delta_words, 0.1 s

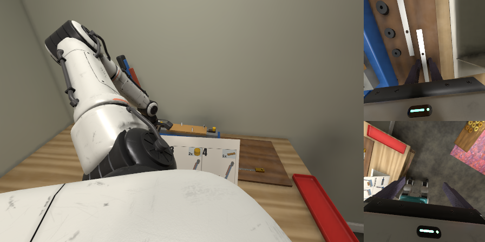R 372 106 -94, 0 100 0, 18 0 -98, 128. L -130 541 548, 0 100 0, -18 0 -98, 28. Base. Head 80 32. Camera 566, 0 53 85, 100 0 0

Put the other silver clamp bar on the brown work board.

R right 0 L right 0 tipaway 0 open 2 B500500500
